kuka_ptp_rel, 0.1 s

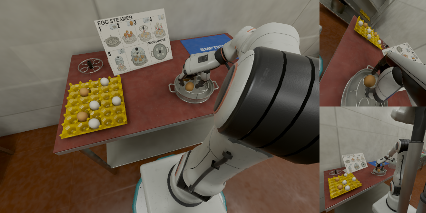R joints 42 -5 117 17 89 -151, 452 -149 82, 21 -4 -98, 43 90 6, 32, tips 21 29 176, 21 103 178, 9 62 99, -14 58 88, -31 57 80. Torso joints 308. Base. Camera 12 136 566, 58 -16 -80, -27 -96 0

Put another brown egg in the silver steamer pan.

PTP_REL {A1 -0.08, A2 -0.26, A3 -2.33, A4 -1.12, A5 2.44, A6 0.14}
GRIP(32.5)
SET_ring({ring_x -0.3, ring_y 0.3, ring_z 1.7})
SET_little({little_x -0.6, little_y -0.5, little_z 2.6})
